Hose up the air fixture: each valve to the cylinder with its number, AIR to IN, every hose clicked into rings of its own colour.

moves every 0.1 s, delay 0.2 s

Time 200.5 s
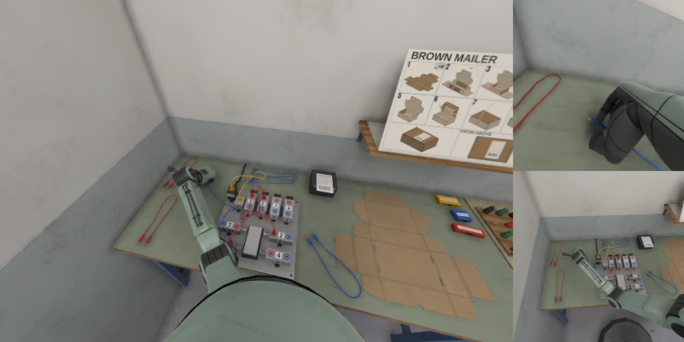C546 R431681409475595519555497583001t522540628i525567631m508553579r487550570e474648297 E507546

R496464471501486481500t501506498i501494497m500501498r500501499
R501467472501484480500i501494497
R509472475501483481500t501507497i501493496m500500498
R515477479501481484500t501508497i501492496r500501499
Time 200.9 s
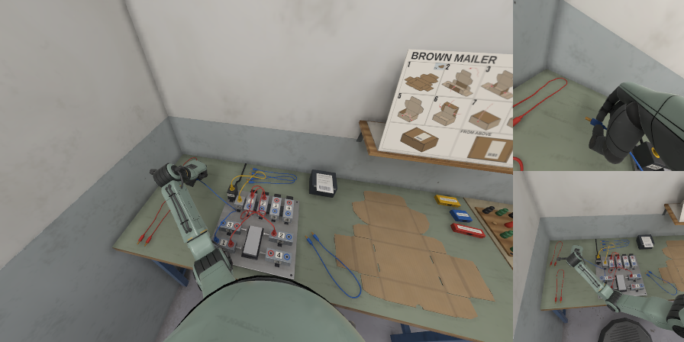C546 R430665398497598519536483592001t522541628i525567631m508554577r487551569e470649294 E507546

R520482482501480485500
R524485484501479486500t502508496
R527488486501479487500
R530490488501479488500
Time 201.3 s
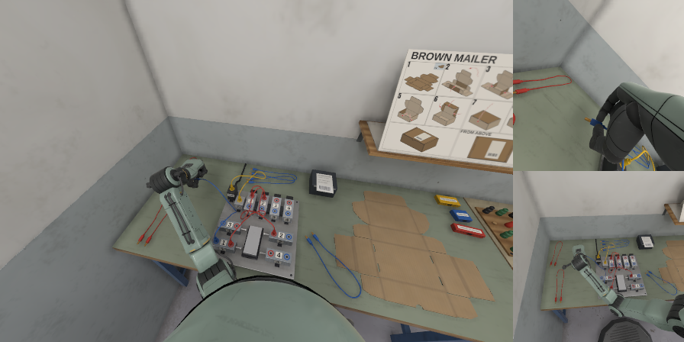C546 R438655389515596524503475597000t522541628i525566631m508554576r487552568e473654287 E507546

R531492489501479488500
R532493490501479488500
R533494490501479488500
R534495490502478488500
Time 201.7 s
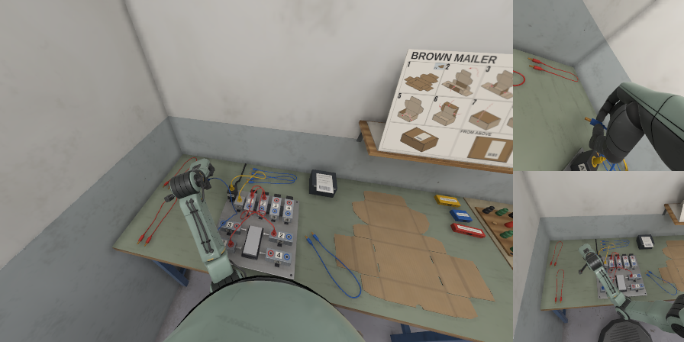C546 R451650384523592532467476591000t522541628i525566631m508554576r487552568e482659282 E507546

R534496491502478488500
R535497491502479488500
R535498491503479488500
R536500491503479488500
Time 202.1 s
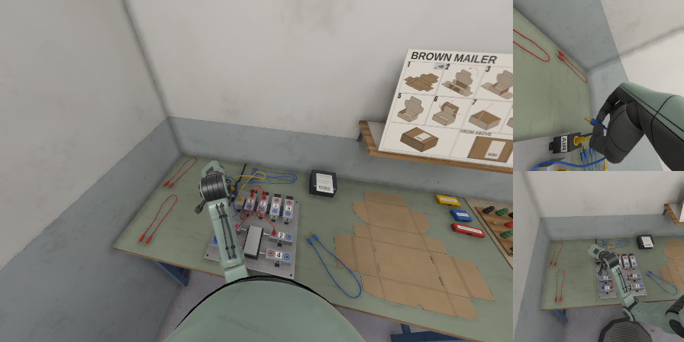C546 R466648380527586544435482574000t522541628i525566631m508554576r487552568e492662277 E507546

R537503489504479488500
R537506488506480488500
R535510485508481489500
R533514483509482490500
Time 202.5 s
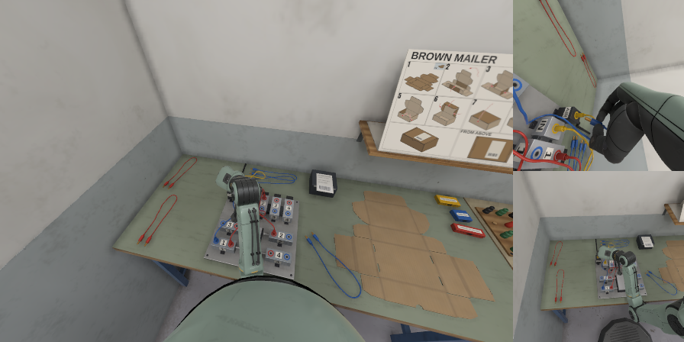C546 R482648376525577559412492547000t522541628i525566631m508554576r487552568e501664273 E507546

R525520486508486493500
R513529492504493496500
R505531497501498498500t501507498i501493497
R501524499t501504499i501496498
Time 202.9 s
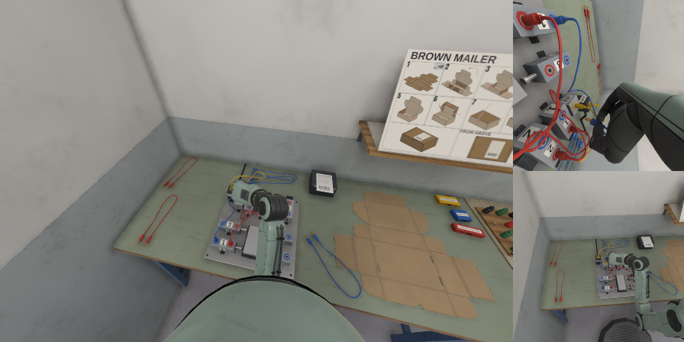C546 R495655370518566573403499524000t522541628i525566631m508554576r487552568e505667260 E507546

R500515499m500500501r500499500
Rr500499501
Rm500500502
Rr500500501
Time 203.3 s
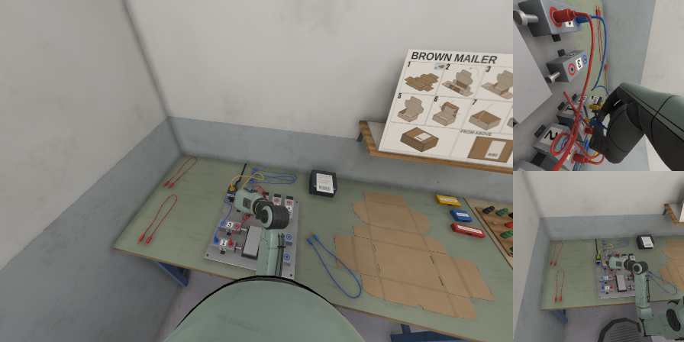C546 R495664369518566573403500524000t522541629i525566631m508554576r487552568e505668252 E507546

hold
hold
R494501504500500499500
R489502507
R492504505
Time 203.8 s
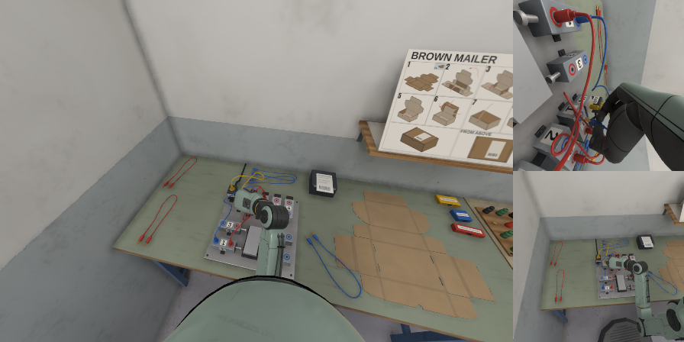C546 R495664369518566573403500524000t522541629i525566631m508554578r487551569e505668252 E507546

R498506501
R501506500
R501504500
R501502500
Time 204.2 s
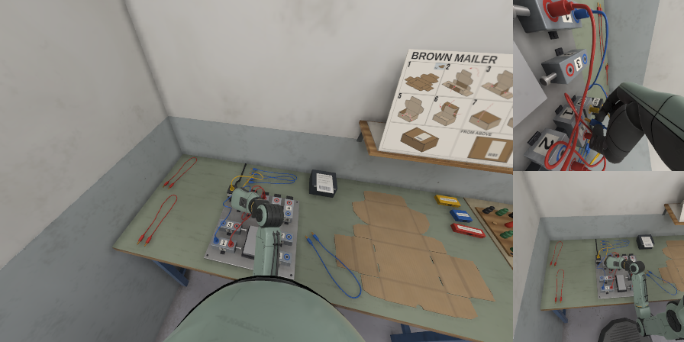C546 R492666371519566573403501524000t522541629i525566631m508554578r487551569e505668252 E507546

R503501500
R504501499
R504500498
R502501499
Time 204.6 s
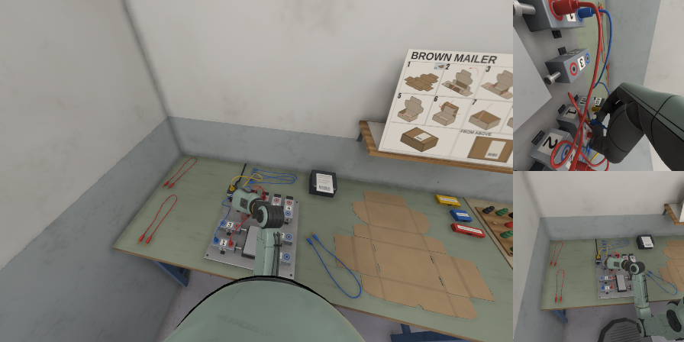C546 R493667371519566573403501524000t522541629i525566631m508554578r487551569e505668251 E507546

R500503500
R499503501
R499503502
R499502501
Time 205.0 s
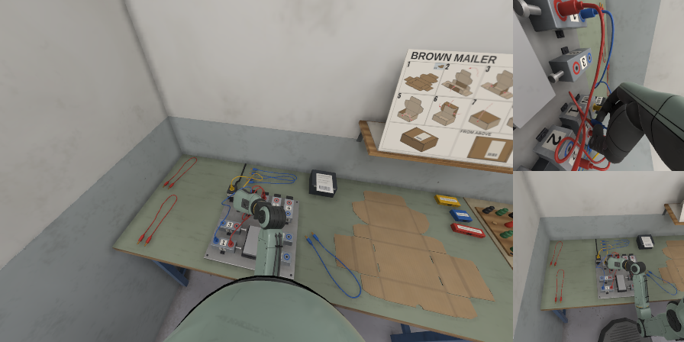C546 R494668371518566573403501524000t522541629i525566631m508554578r487551569e504668251 E507546

R500501498
R500501496
R499502495
R498502494t501505498i501495498
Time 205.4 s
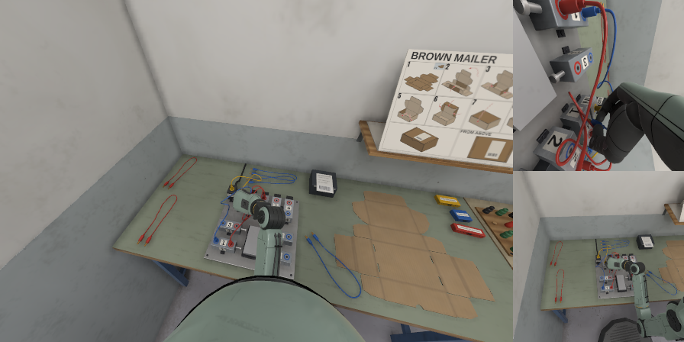C546 R494669371519566573403501524000t522541629i525566631m508554578r487551569e504668251 E507546

R499501494i501494497
R499501496t501506498i501493497m500500499r500500499
R499501497t501507497i501492496
Rt501508497m500500498
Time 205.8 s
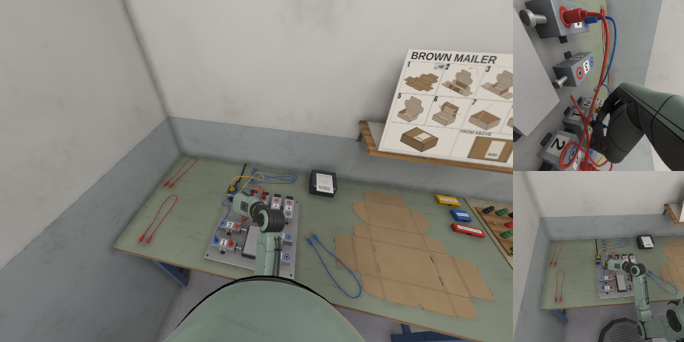C546 R493669369519566573403501524000t522541629i525567632m508554578r487551569e504668248 E507546

Rt501509496i502490494
hold
hold
hold
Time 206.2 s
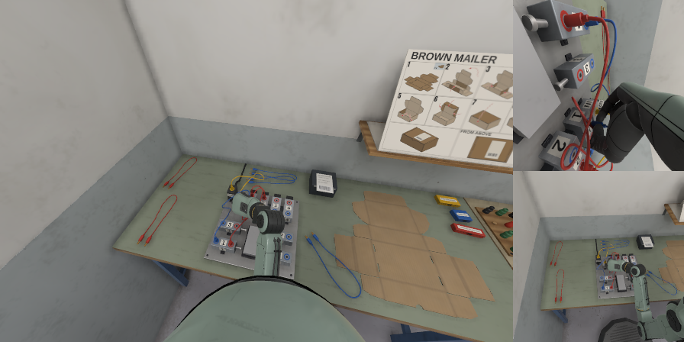C546 R493669368519565573403501524000t522541629i524567632m508554576r487551568e504668247 E507546

hold
hold
R501501500
Rt502515493i503485491m500500501r500500501
R500502500t504523488i505478485m500500502
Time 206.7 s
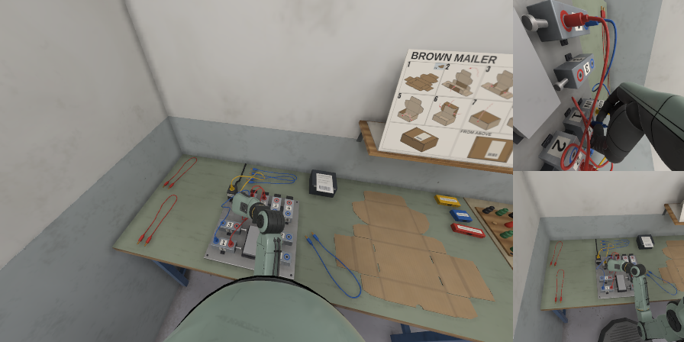C546 R493669368519565573403501524000t522541629i524567632m508554576r487551568e504668247 E507546

R500503500t504525485i505475482m500500501
R501504500i505474481r500500499
R501505500t505525485m500500499
R501505500
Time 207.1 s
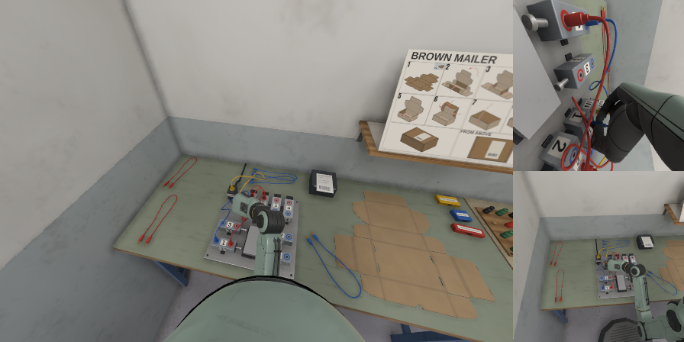C546 R493669368519565573403501524000t521542629i525567632m508554577r487551569e504668247 E507546

R501505500
hold
hold
R501505499
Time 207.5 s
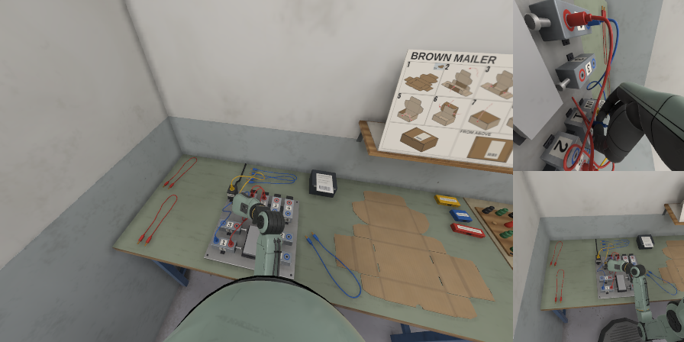C546 R493670368518565574403501524000t521542629i525567632m508554576r487551568e504668247 E507546

R501505498
R501505498
R501504498
hold
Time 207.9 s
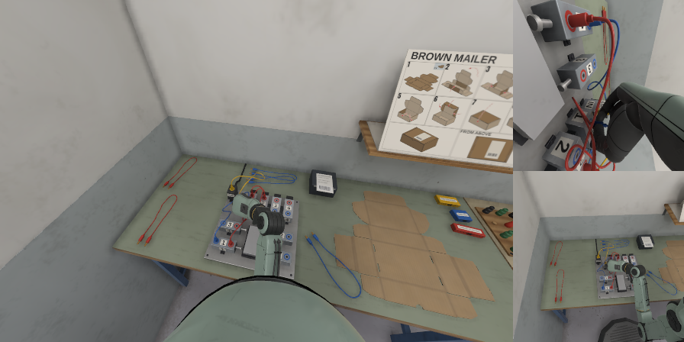C546 R493670368518565573403501524000t521543629i525567633m508554576r487551568e504668246 E507546

hold
hold
hold
hold
hold
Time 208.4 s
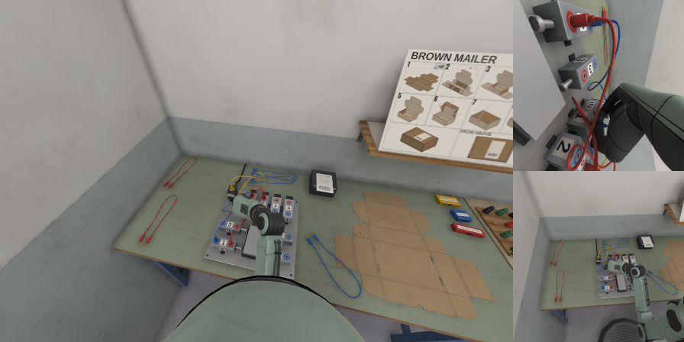C546 R493671368518565573403500524000t521543629i524567633m508554576r487551568e504668246 E507546

hold
hold
R500500500t505524485i506475481
R500499501500500500500t503516491i503485489m500499504r500499504
Rt502502497i501500495m500500507r500499508
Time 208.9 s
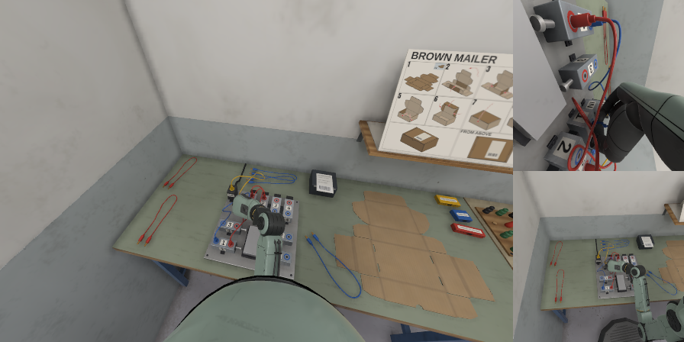C546 R493671367518565573403501524000t521542629i525567633m508554576r487551568e504668246 E507546

R500497501t501496500i499508498m500498510r500498511
R500493501t501495500i498508499m500499509r500498508
R500488503t500495501i498507501
R501487504t500498500i500502500
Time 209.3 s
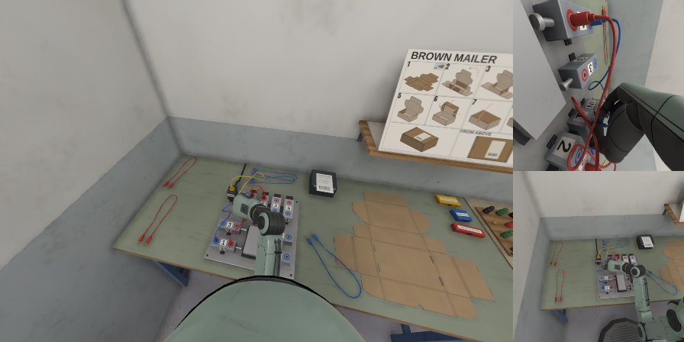C546 R493671368518566573403500524000t522541628i525569629m508553584r487550576e504668246 E507546

R502488504
R501492502i500499500
hold
hold
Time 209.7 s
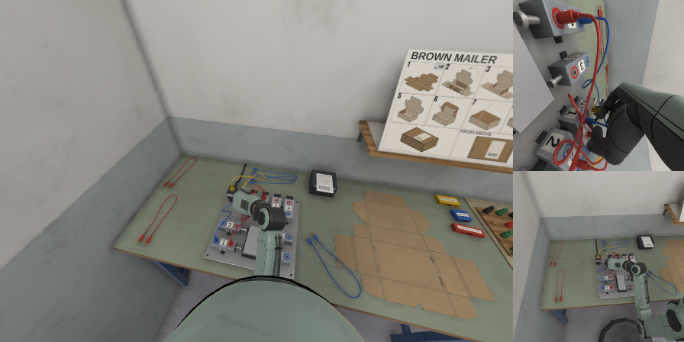C546 R494665369518566573403501524007t522537629i524575630m508552589r487548580e504668250 E507546

R500500500
Rt500501500i500498500
R500501500t500504500i501495500
R500501500
R500501500t500504500i501495500
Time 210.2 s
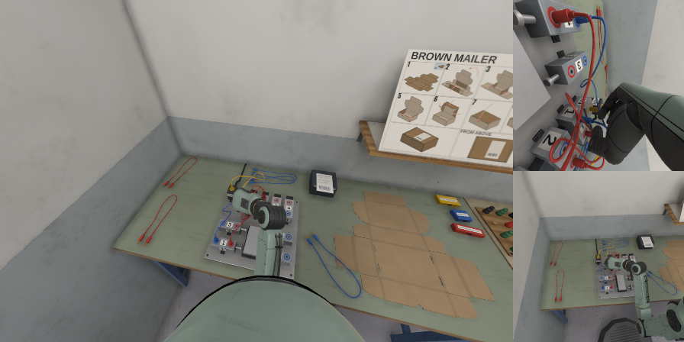C546 R494665369518565573403501524007t522537629i524575630m508552589r487548580e505668251 E507546

R500502500i500495500
Rt500503500i500495500
R500501500t500503500i501495500
R500501500t500504500
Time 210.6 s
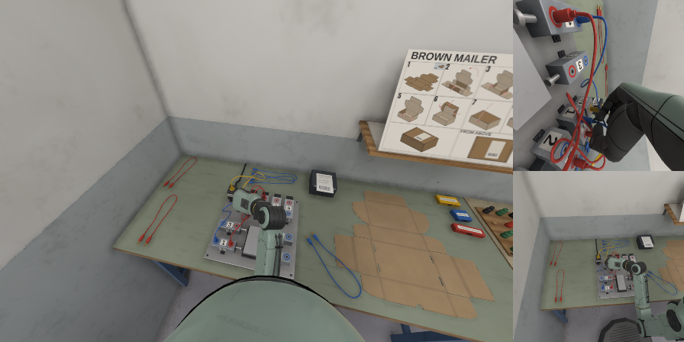C546 R494665370518566573403501524000t523542629i525568631m508552589r487548580e505668251 E507546

R500502500t500504500i501495499
R500504500t500505500i500495499
R500507501t500500499i500499499
R501509501t501504497i501495497m500501499r500500499
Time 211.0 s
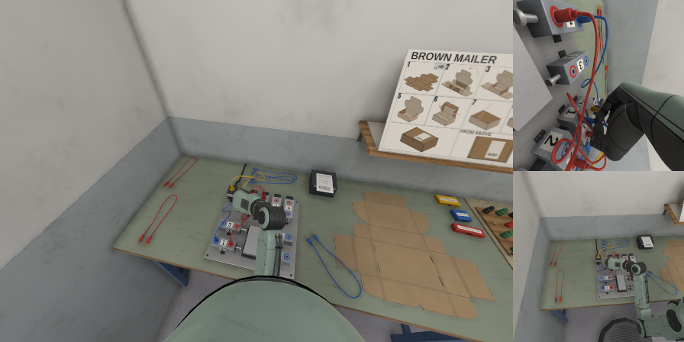C546 R494666370518565573403500524000t522545629i525564631m508552589r487548580e504668251 E507546

R501510501m500501498r500500498
Rt502505499m500500498r500501497
Rt502505499i501494498m500500498
Rt502506499m500500498r500500498
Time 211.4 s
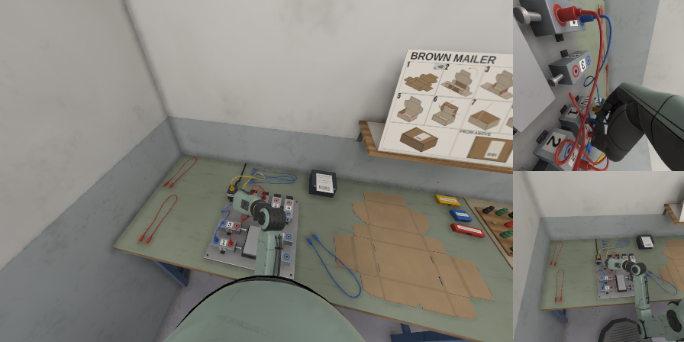C546 R494667370518565574403500524000t521546627i525563630m508553588r487548579e504668250 E507546

Rt502506498i501493497m500500498r500500498
hold
R500504501500500500500t502499500i500501499m499500500r500500501
R500501501t501488502i497516501m500500503r500500503
R500500501t501480502i497522500m500499504r500499504
R500498501t501480500i497522500m500500503
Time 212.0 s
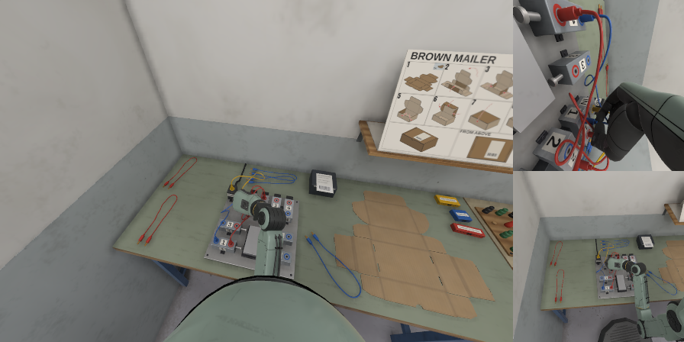C546 R494667370518565574403500524000t521546628i525563630m508553585r487549575e504668250 E507546

R500496500t500487500m500500502r500500502
R500495499t500495500
R499489496
R497481493
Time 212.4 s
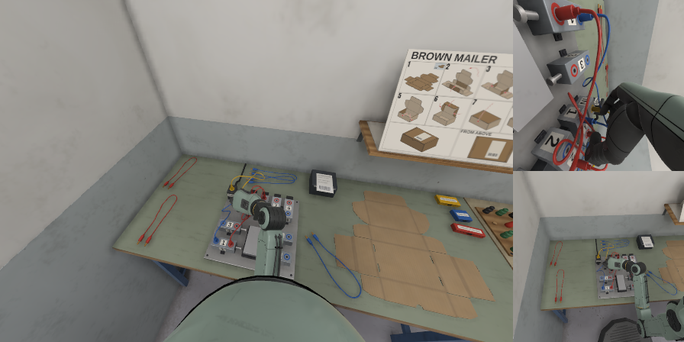C546 R494666370518565574403500524027t522524629i522588630m508552589r487548579e504668250 E507546

R494472488
R489467486498501500500
R476473499493504502500
R463482515489507504500
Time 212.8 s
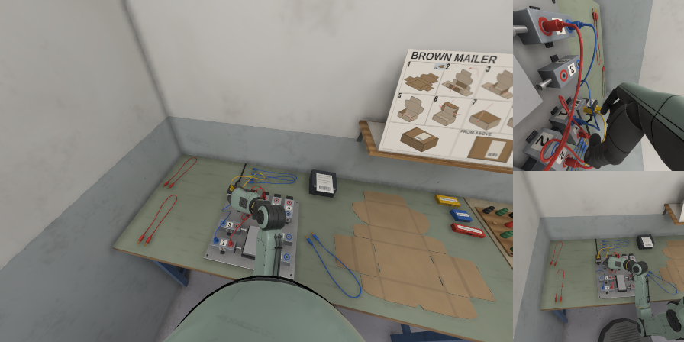C546 R492658367518565574403500524029t522523629i522590630m508552590r487549580e505668252 E507546

R455489521488510505500
R452493520490511505500
R451497516492512506500
R451500512493513507500
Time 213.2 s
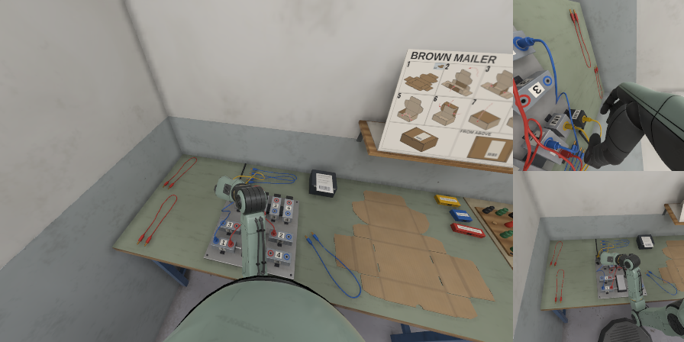C546 R478650370522576562406500534029t522523629i522590630m508552590r487549580e501665269 E507546

R450504511495513507500
R450507512496513507500
R451508512496513508500
R452508512496514508500
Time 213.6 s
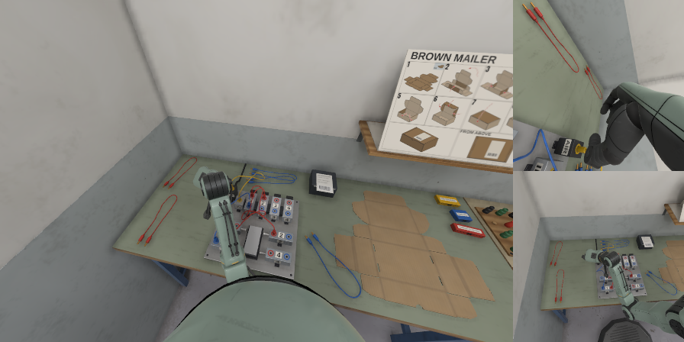C546 R456650375526584548415496552029t522523629i522590630m508552590r487549580e491661280 E507546

R453510513496514508500
R453512516496513508500
R454513517495513509500
R455513518495513509500
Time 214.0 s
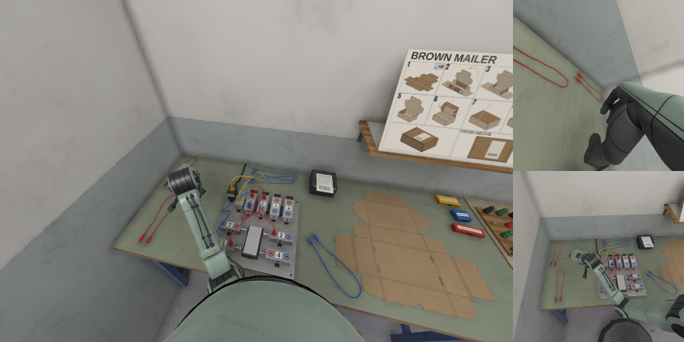C546 R434654380525590536429492570029t522523629i522590630m508552590r487549580e479657285 E507546

R457514521494513510500
R458516523493513511500
R462517525492512512500
R466518526491511513500
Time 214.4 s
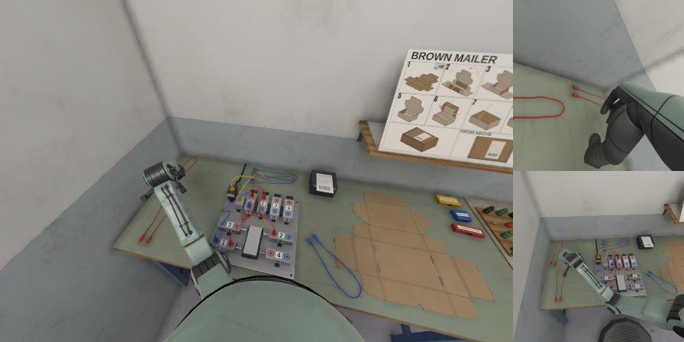C546 R414659388519596522447491584029t522523629i522590630m508552590r487549580e468649293 E507546

R472519525492510513500
R477519523492509512500
R483516518494507510500
R489512514496505508500
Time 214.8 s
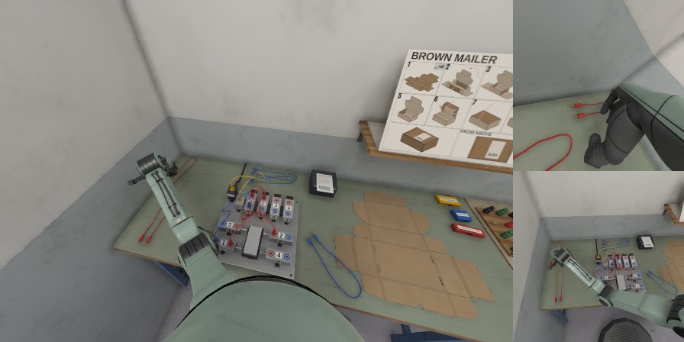C546 R399666397507599508462495592029t522523629i522590630m508552590r487549580e459637303 E507546

R495509508498503505500
hold
R501502500500500501500
R501500500
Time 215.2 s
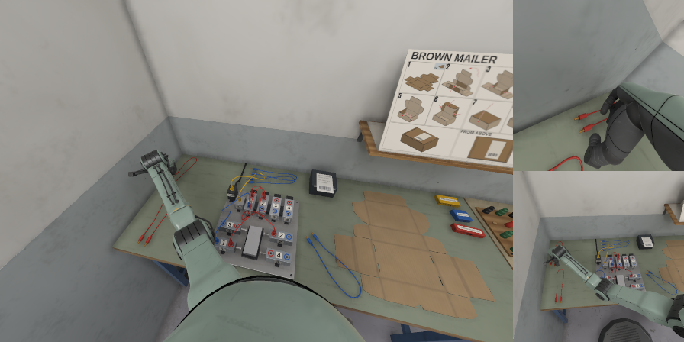C546 R391672403494600498472500596029t522523629i522590630m508552590r487549580e457631308 E507546

hold
R500505503499500503500
R500511505498500508500
R501517507496500512500
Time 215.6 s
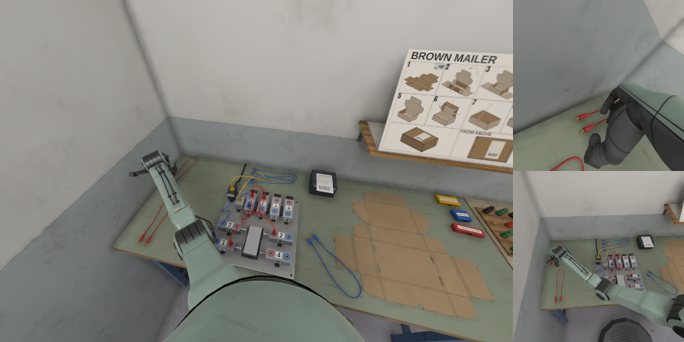C546 R391673404493600498472500596029t522523629i522590630m508552590r487549580e457631308 E507546

R500521508495500515500
R500518507496500514500
R500514505498500511500
R500512503499500507500
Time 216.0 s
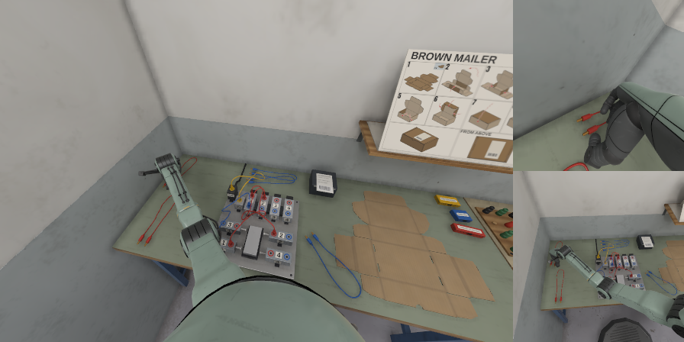C546 R390679406477597493472501596029t522523629i522590630m508552590r487549580e462632310 E507546

R500513501
R501512500
R501510500
R500507500
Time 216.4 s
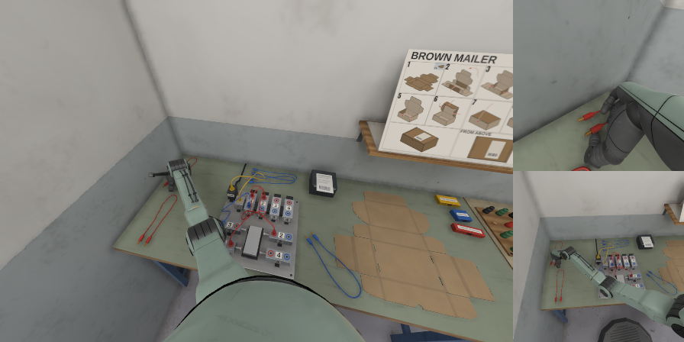C546 R389685407467594490472500596029t522523629i522590630m508552590r487549580e465633311 E507546

R500504500
R500502500
hold
hold
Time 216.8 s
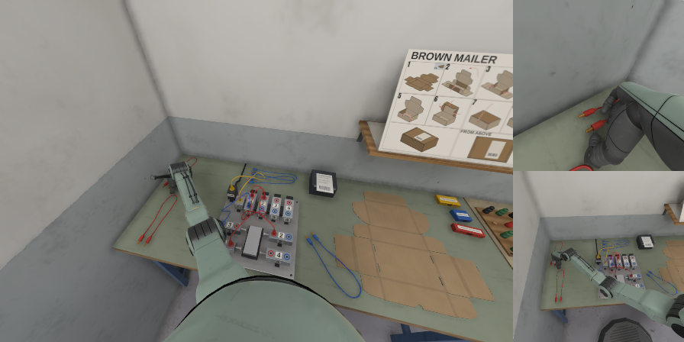C546 R389689408467594490472500596029t522523629i522590630m508552590r487549580e465633311 E507546

Rt500502500i500498500
Rt500504500i500495500
Rt500504500
Rt500505500i501495500
Ri501495500
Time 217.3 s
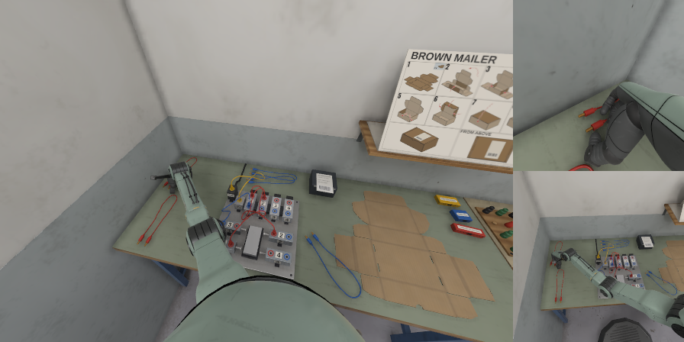C546 R389689408467594490472500596025t522525629i522586630m508552590r487549580e465633311 E507546

Rt500503500i501495500
Rt500503500i500495500
Ri500495500
Rt500503500i501495500
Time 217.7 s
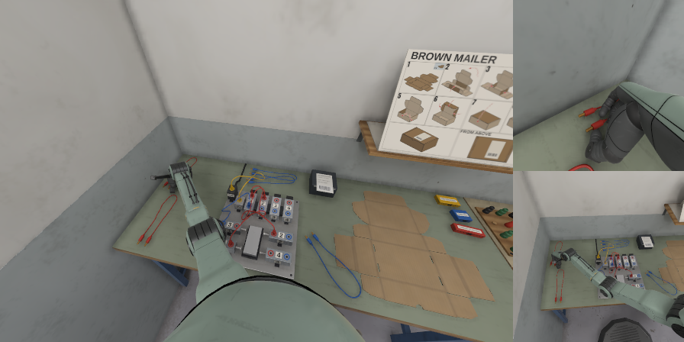C546 R389689408467594490472500596018t523530629i523580630m508552590r487549580e465633311 E507546

Rt500503500i501495500
Rt500504500i501495500
Rt499504500i500496500
Rt499500500i500499500
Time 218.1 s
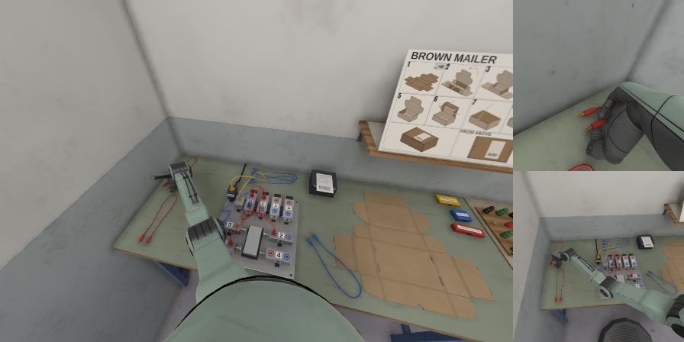C546 R389689408467594490472500596012t523533629i524575630m508552590r487549580e465633311 E507546

Rt500509496i501491495m500500498r500500498
Rt502519491i504482490m500499496r500500496
Rt503523489i504480488
Rt502515493i503487493m500500496r500500496
